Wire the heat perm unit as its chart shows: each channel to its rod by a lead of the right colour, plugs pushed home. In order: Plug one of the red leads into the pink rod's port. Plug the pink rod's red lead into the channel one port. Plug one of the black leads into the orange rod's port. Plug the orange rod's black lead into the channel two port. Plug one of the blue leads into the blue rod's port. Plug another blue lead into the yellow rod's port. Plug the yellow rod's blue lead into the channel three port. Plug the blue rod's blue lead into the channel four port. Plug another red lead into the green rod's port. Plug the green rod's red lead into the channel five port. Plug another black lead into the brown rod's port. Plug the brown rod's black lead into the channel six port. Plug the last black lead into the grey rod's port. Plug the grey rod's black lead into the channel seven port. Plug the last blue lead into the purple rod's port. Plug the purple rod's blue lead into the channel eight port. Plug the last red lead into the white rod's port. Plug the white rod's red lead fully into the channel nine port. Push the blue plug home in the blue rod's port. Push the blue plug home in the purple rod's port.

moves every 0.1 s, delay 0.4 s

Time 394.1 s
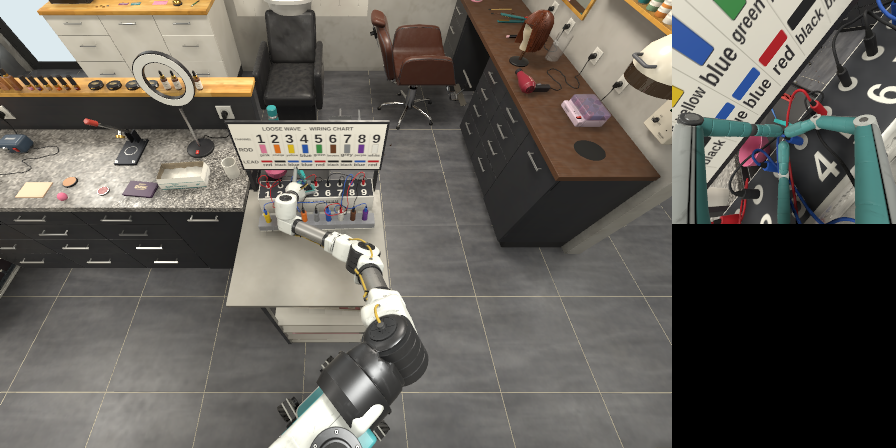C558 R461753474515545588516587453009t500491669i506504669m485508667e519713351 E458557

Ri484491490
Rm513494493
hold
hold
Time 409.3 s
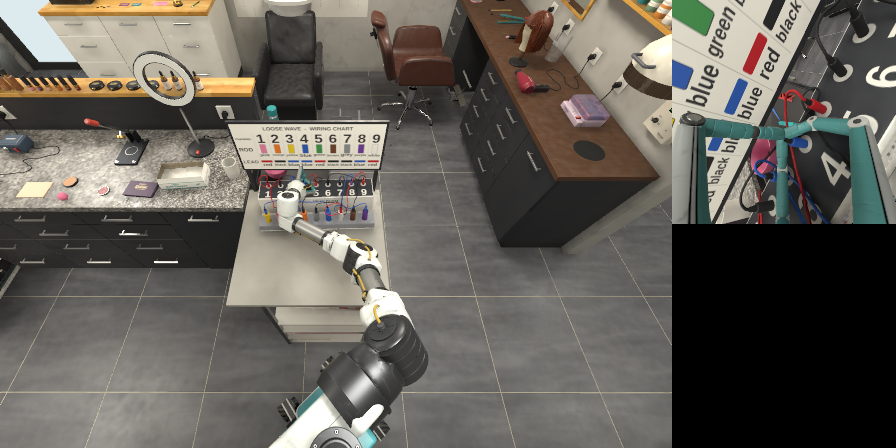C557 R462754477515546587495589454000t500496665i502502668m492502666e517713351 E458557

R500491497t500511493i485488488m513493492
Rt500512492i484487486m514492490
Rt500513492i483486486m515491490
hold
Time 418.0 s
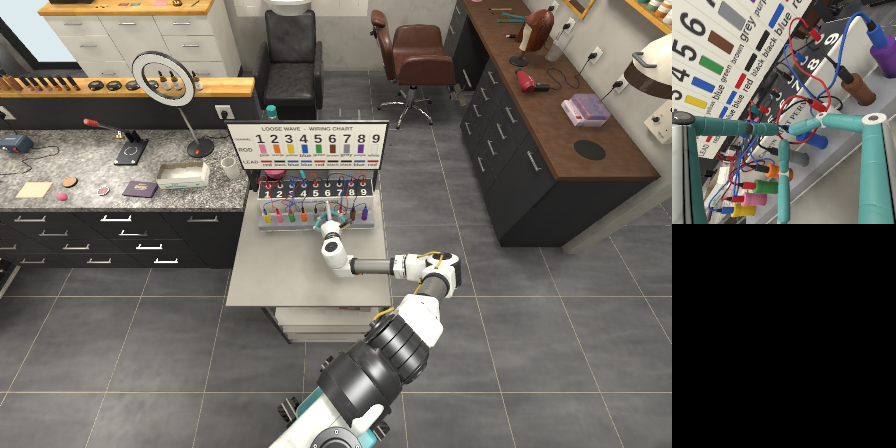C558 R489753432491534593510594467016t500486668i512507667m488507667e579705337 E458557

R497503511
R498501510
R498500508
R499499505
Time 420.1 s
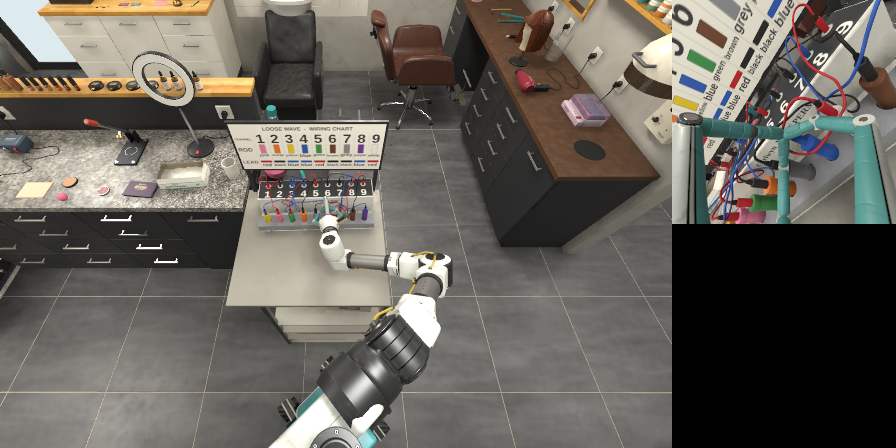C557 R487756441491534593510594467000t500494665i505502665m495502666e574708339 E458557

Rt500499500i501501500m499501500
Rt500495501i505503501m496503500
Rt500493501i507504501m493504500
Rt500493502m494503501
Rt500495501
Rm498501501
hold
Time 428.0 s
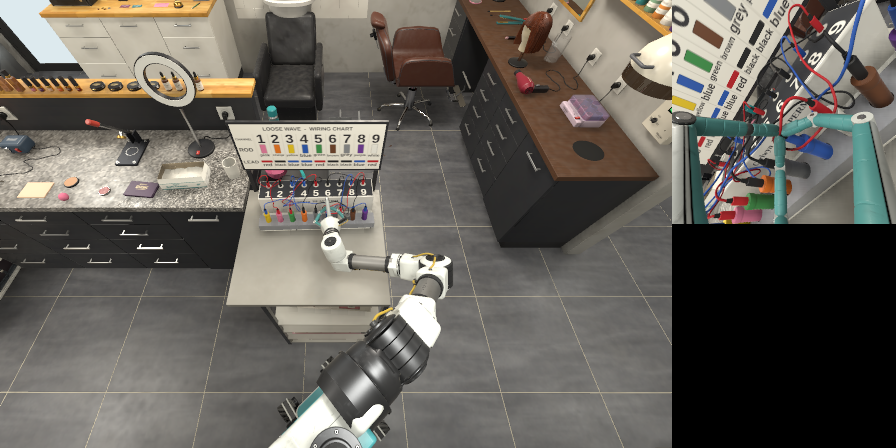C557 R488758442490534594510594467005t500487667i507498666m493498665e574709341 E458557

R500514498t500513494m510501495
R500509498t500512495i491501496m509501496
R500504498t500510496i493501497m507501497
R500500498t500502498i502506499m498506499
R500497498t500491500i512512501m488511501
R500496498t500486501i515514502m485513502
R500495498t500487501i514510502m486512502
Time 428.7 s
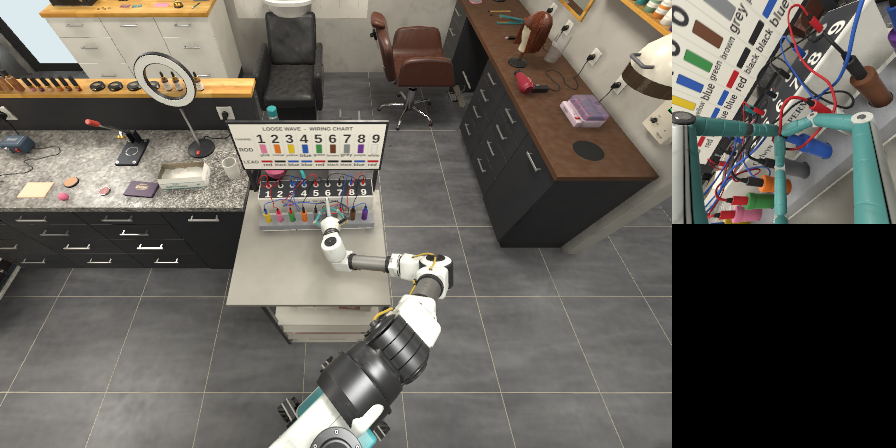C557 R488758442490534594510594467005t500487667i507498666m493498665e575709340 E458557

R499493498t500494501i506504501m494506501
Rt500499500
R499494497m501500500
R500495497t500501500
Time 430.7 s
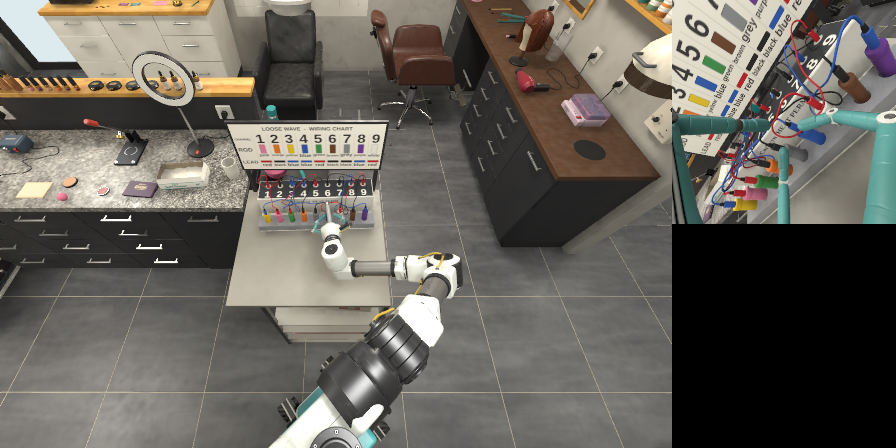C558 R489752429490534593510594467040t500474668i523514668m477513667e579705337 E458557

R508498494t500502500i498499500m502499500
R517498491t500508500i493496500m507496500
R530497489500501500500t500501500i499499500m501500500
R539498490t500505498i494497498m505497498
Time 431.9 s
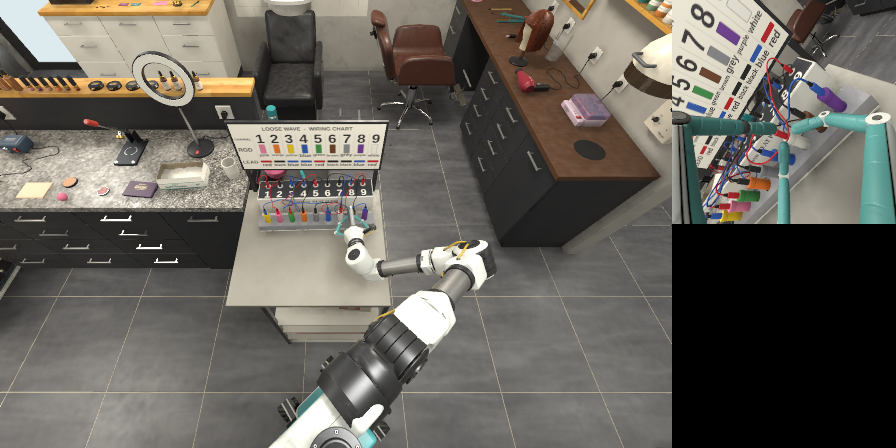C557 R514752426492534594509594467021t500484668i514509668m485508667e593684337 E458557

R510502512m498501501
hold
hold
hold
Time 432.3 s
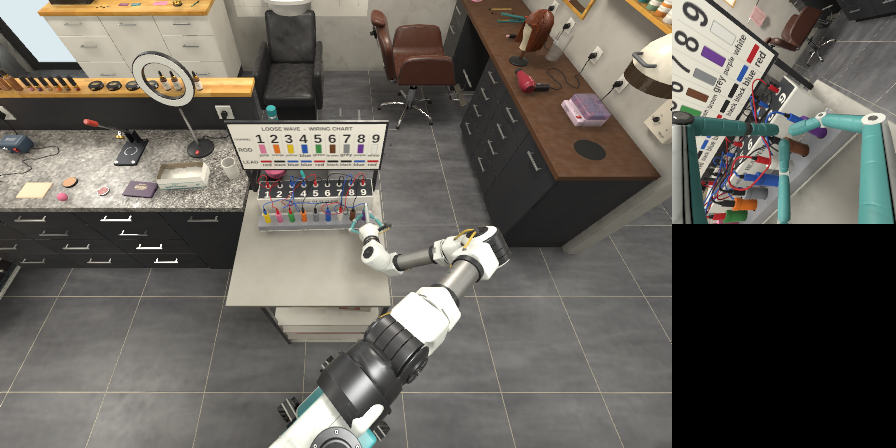C558 R527754431493534594509594467016t500485667i513507667m488507667e595670339 E458557

R499499504
R499500510
R498501514
R498501514
R499501513
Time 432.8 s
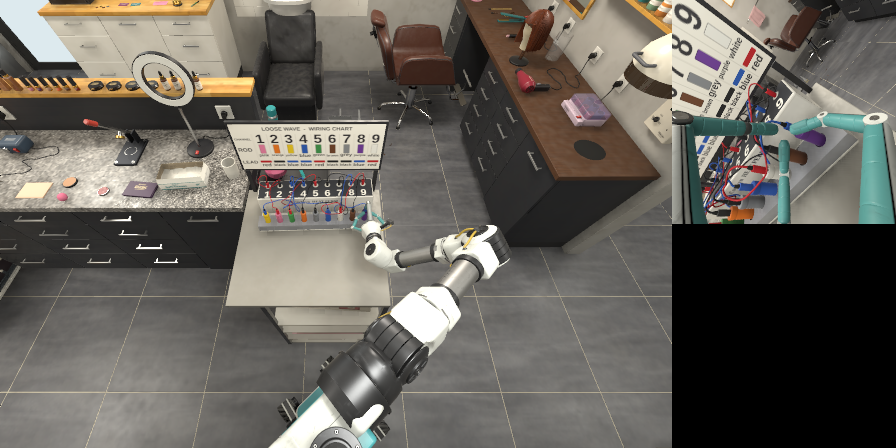C558 R529755433494534594509594466018t500485668i513508668m487508668e595669339 E458557

R499500511
R499500510
R499499508
R499499505
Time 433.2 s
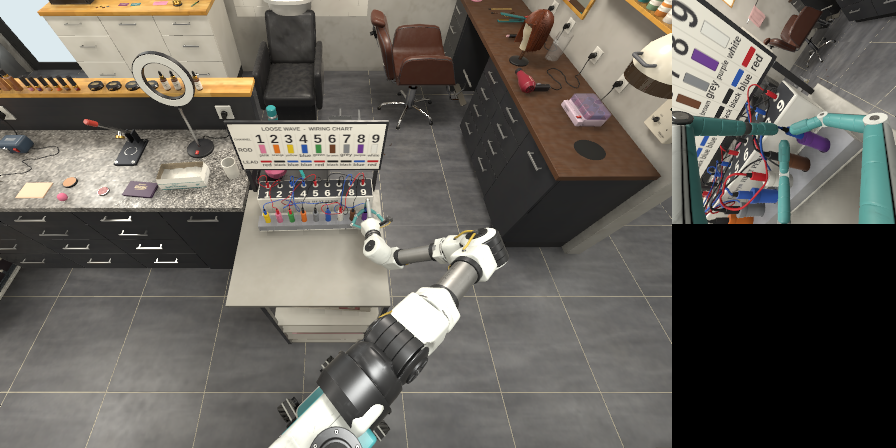C558 R529755438494534594509594466018t500485668i513508668m487508668e595673339 E458557

hold
hold
hold
R500498500
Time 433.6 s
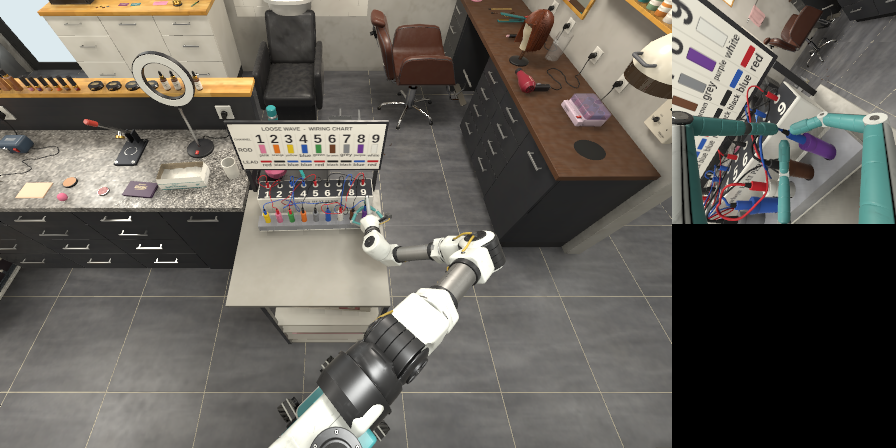C558 R529756442494534594509594466018t500485668i513508668m487508668e595675338 E458557

R500497502
R500497503
R501497503
R501497502t500498501
hold
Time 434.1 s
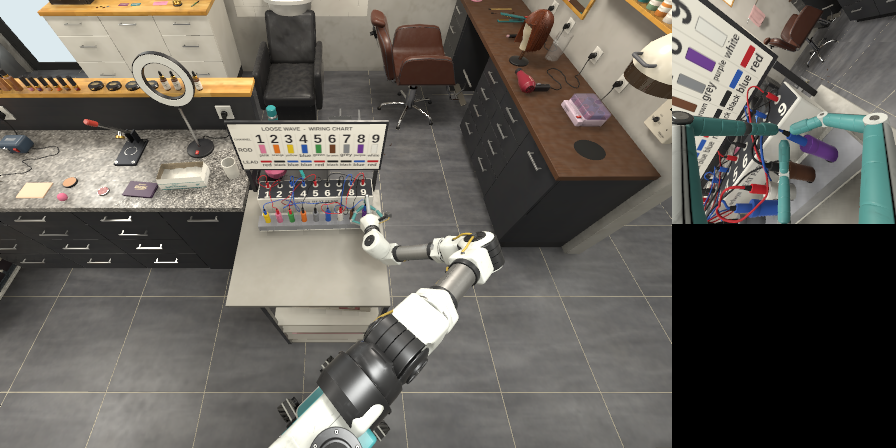C558 R529756443494534594509594466018t500485667i513508668m487508668e594676338 E458557

R500498500t500497502
Rt500501501i497499500m502498500
Rt500504501i496497500m504497500
Ri496497500m504497500
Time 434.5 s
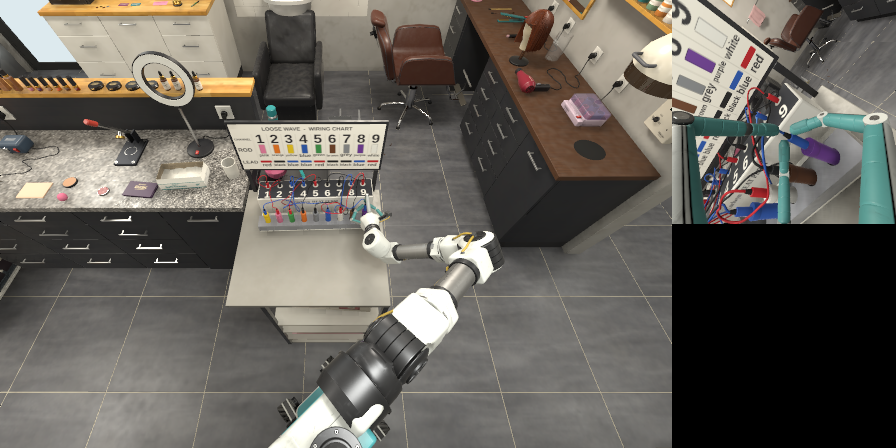C558 R529756444494534594509594466017t500486667i513508668m487508668e594676338 E458557

Rt500501500i499499500m501500500
Rt500505497i495497497m505497497
R500499499t500503500i498499500m502499500
Rt500505498i495498498m505497498
Rt500509495i489494494m511495494
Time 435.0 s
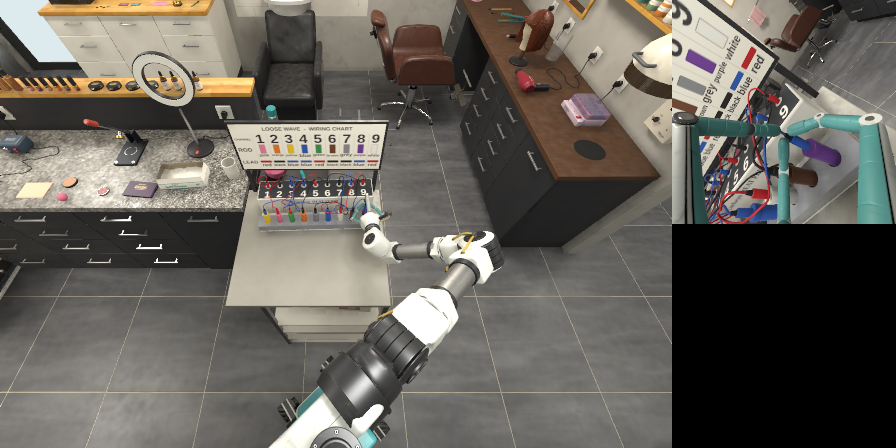C558 R529755444494534594509594467010t500489668i510505668m490505668e594676339 E458557

Rt500501500i499500500m501500500
Ri500501501m500501501
Rm499502501
Rm500502501
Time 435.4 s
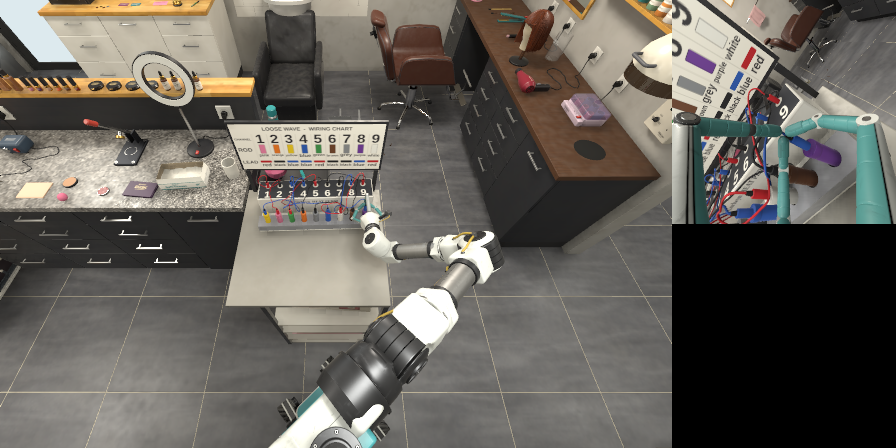C558 R529755444494534594509594466005t500490668i508504667m492504667e594676339 E458557

Rt500502499
hold
Ri499501500m501501500
hold
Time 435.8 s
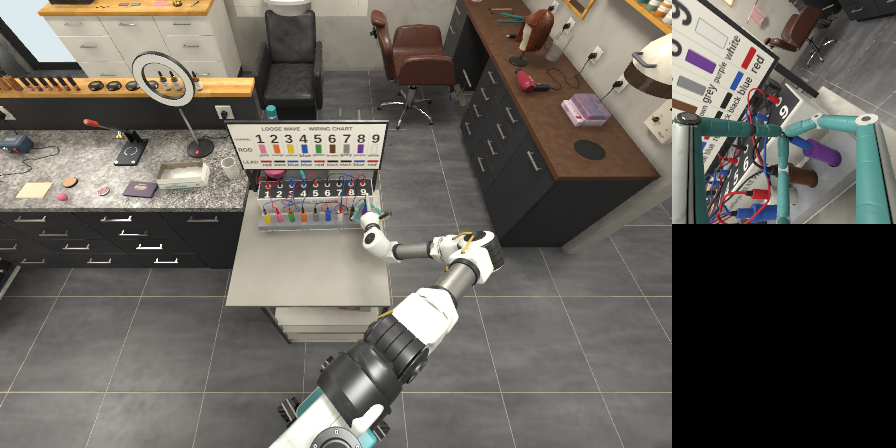C557 R529755444494534594509594466006t500490668i508504668m492504668e594675339 E458557

Rt500503499
Ri498500500
hold
R500500497
R500500495
R500501494t500503499m502500500
R500502494
R500505495m502500499
R500508496t500503498
R500511496i498501499
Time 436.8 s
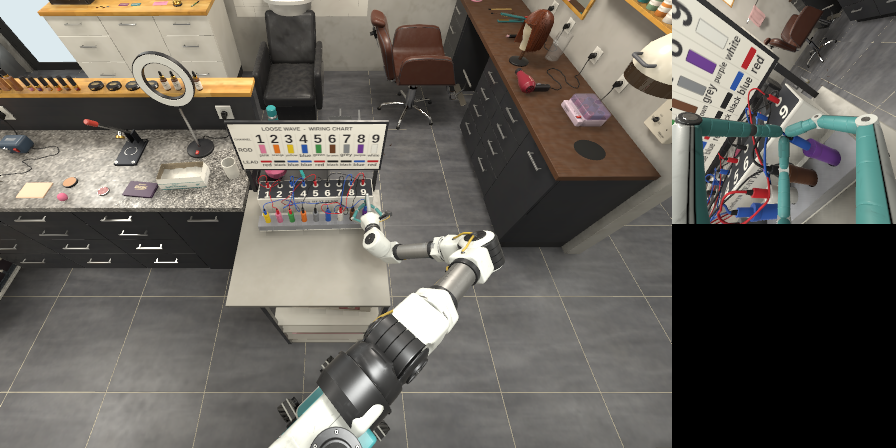C557 R529755444494534594509594466005t500491668i508504668m492505668e594675339 E458557

R500512496
R500513496
R500515495t500506497i497502500
R500516494i497503500m502505500
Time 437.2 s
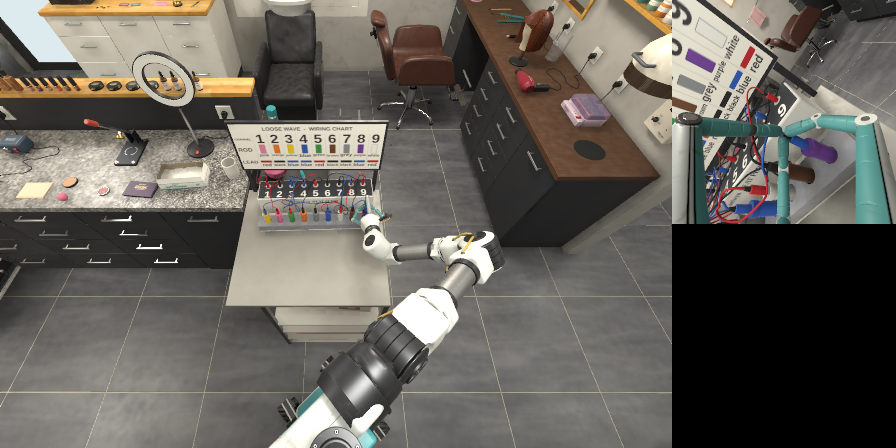C557 R529756443494534594509594467005t500490669i508503668m492503667e595676339 E458557

R500517493t500508496i497504500
R500517494t500509496i497505500m502508501
Rt500510496i496506501
Rt500506497i496505500m503507501
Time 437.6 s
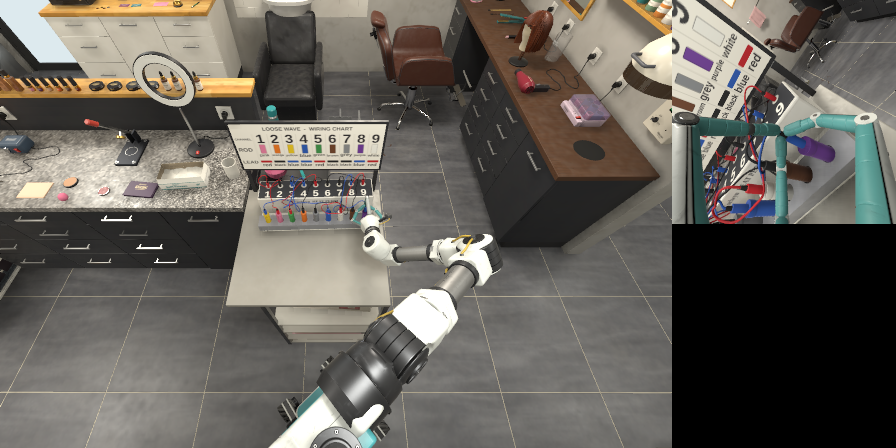C557 R529758443494533594509594467006t500488669i508501667m492500667e595678339 E458557

Ri495502499m505503499
Rt500507496i492500497m508501498
Rt500511494i489499495m510500495
R501515498t500513493i488499494m511500494
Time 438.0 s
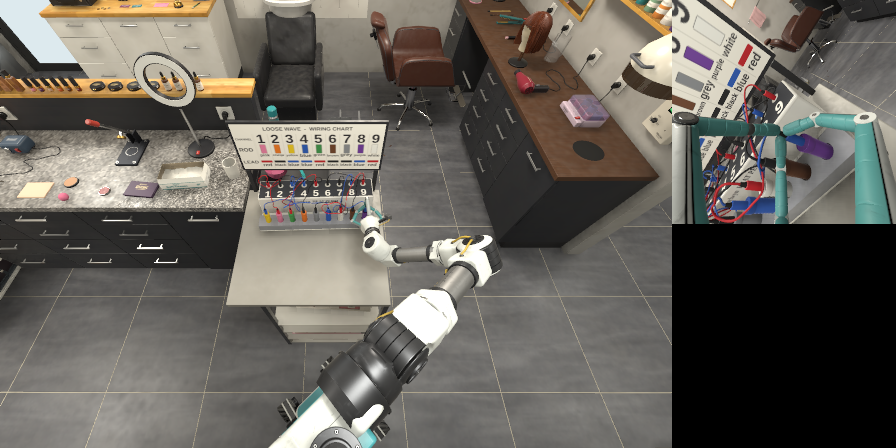C557 R529758444494533594509594467006t500488668i508501667m492500666e595679340 E458557

R500515497m512500494
R500516497i488500494
Rt500514493i487499493m513500494
R500516497i486499493
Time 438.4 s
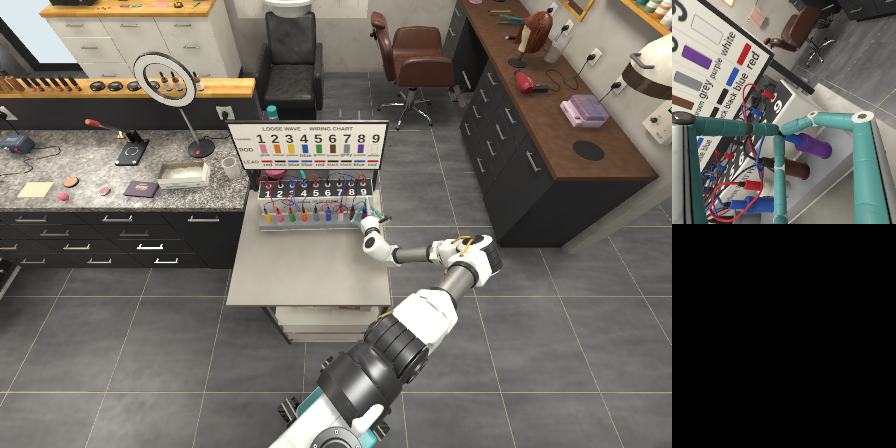C557 R530759444494534594509594467007t500486668i508498666m493497666e595679340 E458557

Rt500515493m514500494
hold
hold
R500509498t500514494i487500494m512501495
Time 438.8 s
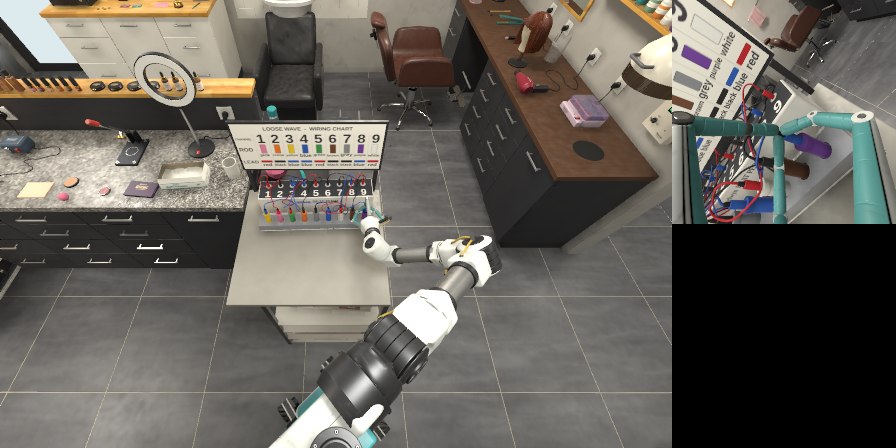C557 R530759444494534594509594467007t500486667i508497666m493496665e595679340 E458557

R500503498t500513494i489499495m509499495
R499499499t500507496i496502497m503503497
R499496499t500495499i507509500m492509500
R499495498t500488501i515513502m484514502
R499495498t500487502i515513502m484514503
R498494499t500490502i510509502m490510502
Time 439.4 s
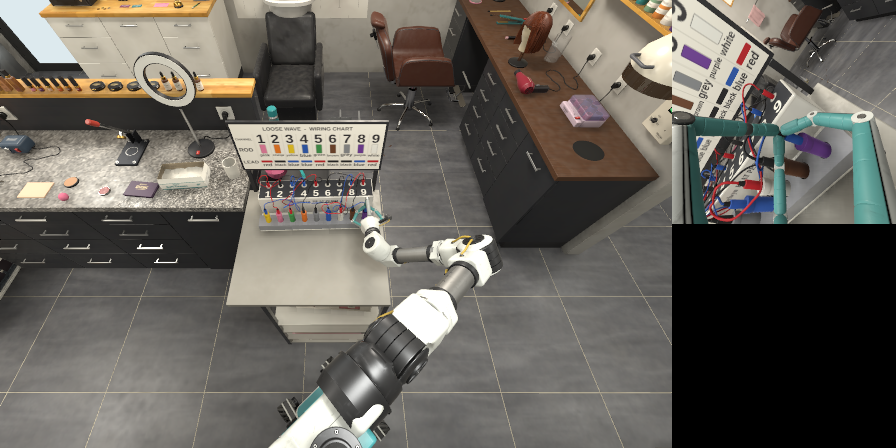C557 R530758443494534594509594466006t500487667i507498666m493496665e595678340 E458557

R498494498t500497500i503503500m497504500
R499494497m501500500
R499494497t500502500i499499500m501499500
R500494497t500501500
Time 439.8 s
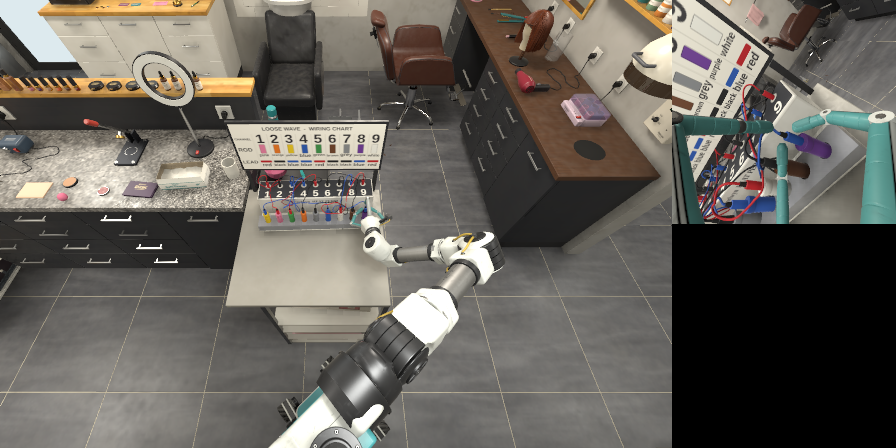C557 R529758441494535594509593466034t500476667i520510667m479510667e595676338 E458557

R500494497
R500494495
R500494492
R500494489
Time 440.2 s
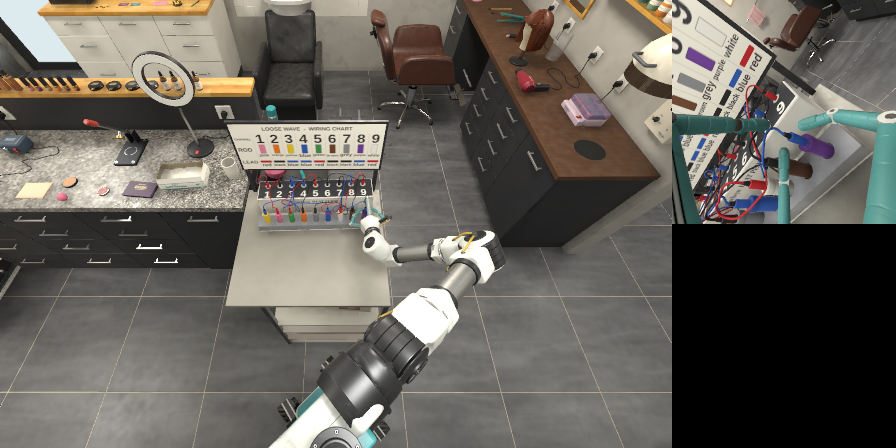C558 R529756441494534594509594466041t500473667i523514667m477513667e595675338 E458557

R500494487
R501493485
R501494482
R501495478
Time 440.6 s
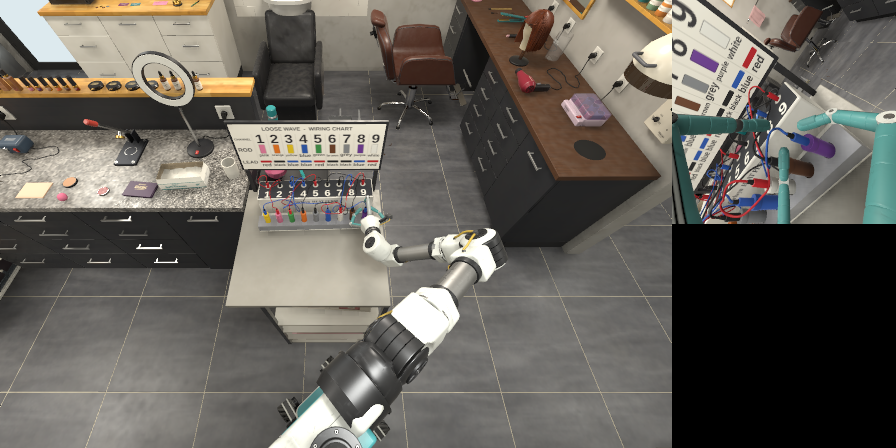C558 R529755439494534594509594466040t500473667i523513668m477513667e595672339 E458557

R501495476
R501497481
hold
hold
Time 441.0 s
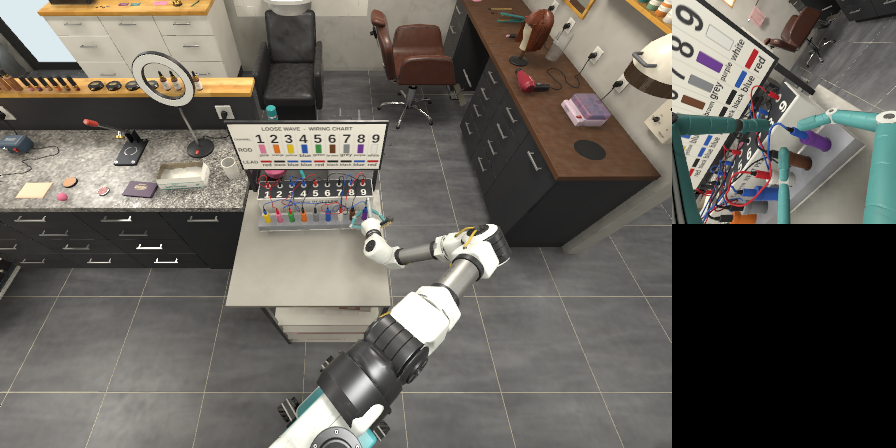C558 R529753435494534594509594466040t500473667i523513668m477513667e595668339 E458557

hold
R498496488500499497500t500497500i503502500m498501500
R495493476499497494500t500495503i505503503m496502503
R489491463498496490500i504502503m496502503
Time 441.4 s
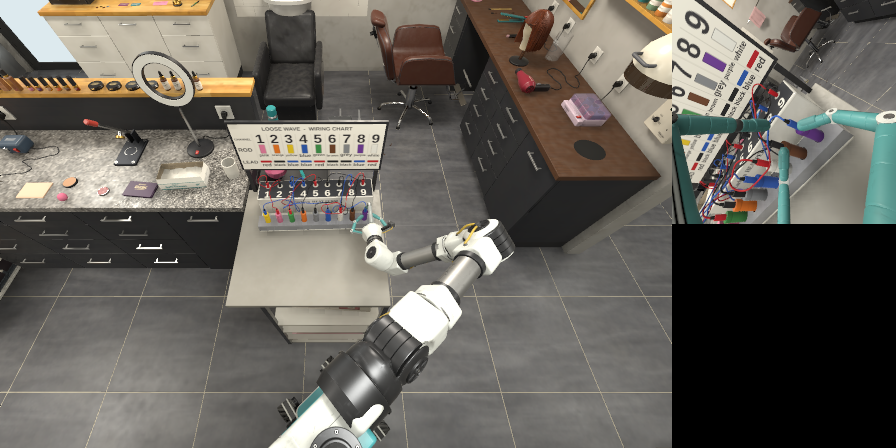C558 R530752429494534594509594466040t500473667i523513668m477513667e595664340 E458557

R482491457498494487500
R469492461497493485500
R458493469497492483500
R449495477497492482500
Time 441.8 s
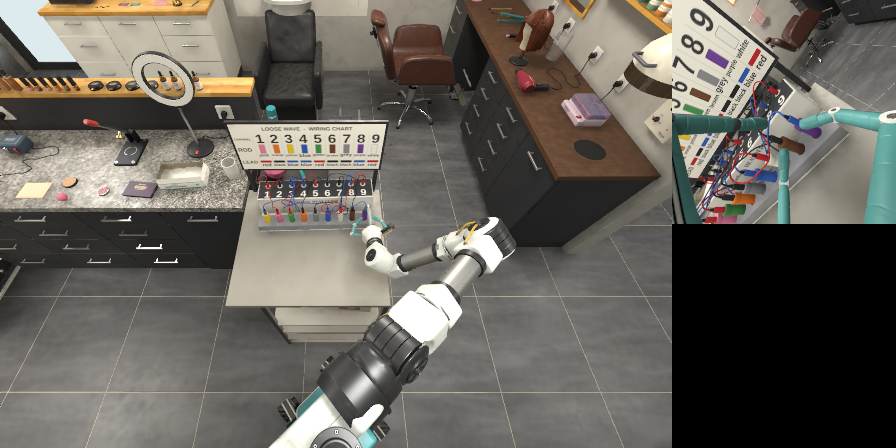C558 R529751425493535593513593466048t500469669i526515669m474515669e595663341 E458557

R446497481497492481500
R444496483497491481500
R443496483497491480500
R443496483496491480500
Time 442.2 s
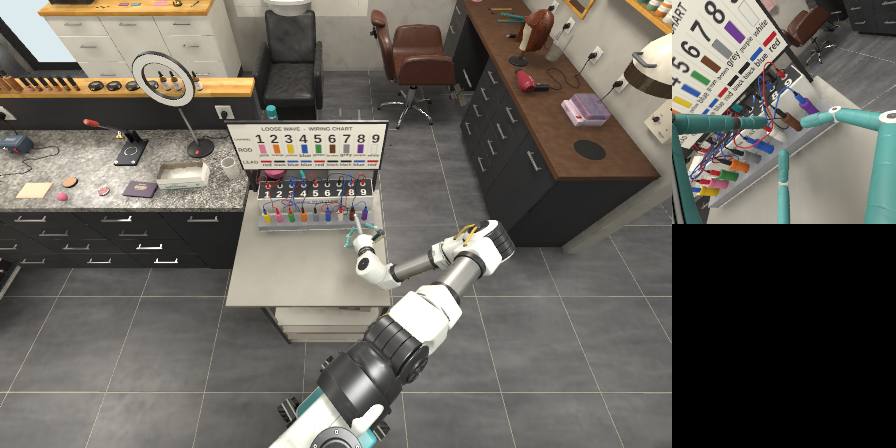C558 R518749413493540591533588464050t500468670i527516670m473515670e595665340 E458557

R443497483496491481500
R444497484496491481500
R445497484497491481500
R447497484497491481500
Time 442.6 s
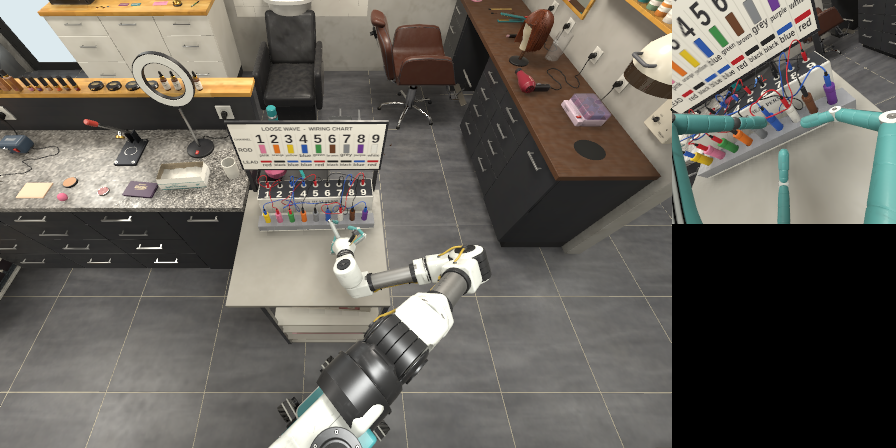C558 R499749407494545589555576465050t500468670i527516670m473515670e591689336 E458557

R451497485497492483500
R466497489498495489500
R483497494499497494500
R496498497
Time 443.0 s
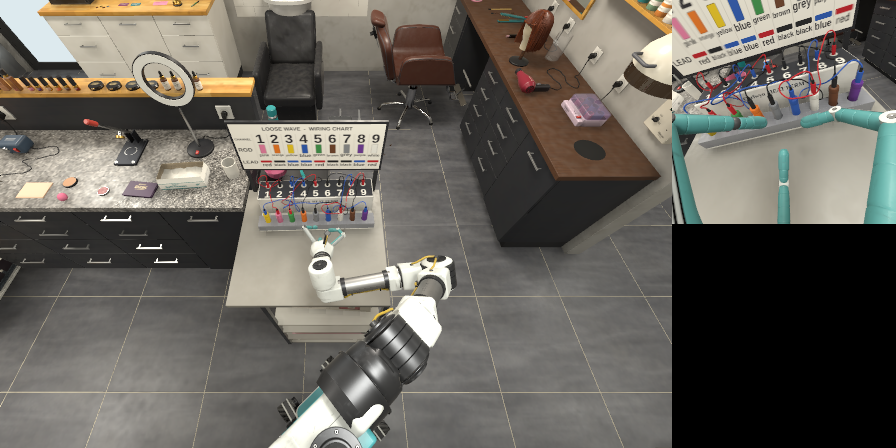C558 R481749402496550586574560469050t500468670i527516670m473515670e576709337 E458557

hold
hold
hold
hold
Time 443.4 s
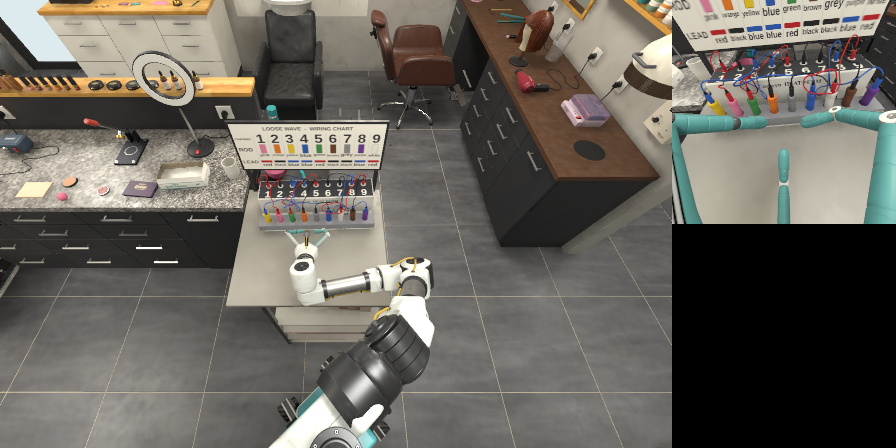C557 R471748399498553585583549472050t500468670i527516670m473515670e562717339 E458557

R500499498
hold
R500500498
hold
R500499499
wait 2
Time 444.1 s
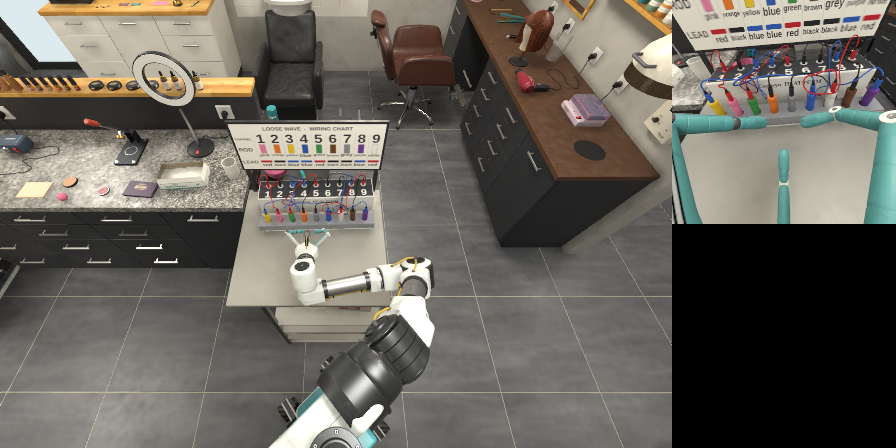C557 R471748399497553585583549472050t500468670i527516670m473515670e562717339 E458557

hold
hold
hold
hold
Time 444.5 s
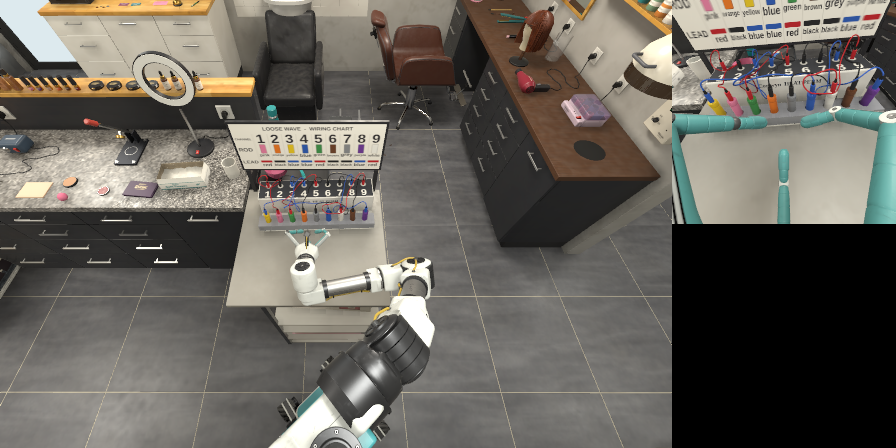C557 R471749399497553585583549472050t500468670i527516670m473515670e562717339 E458557

hold
hold
hold
hold
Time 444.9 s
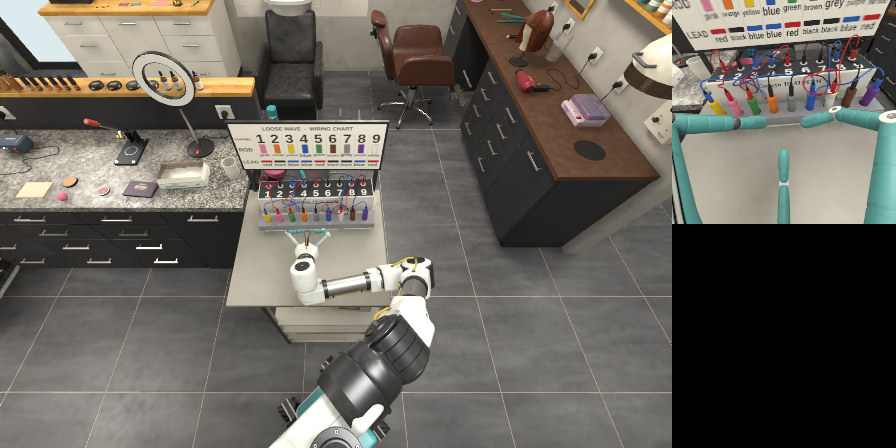C557 R471749399497553585583549472050t500468670i527516670m473515670e562717339 E458557

R500499498
done
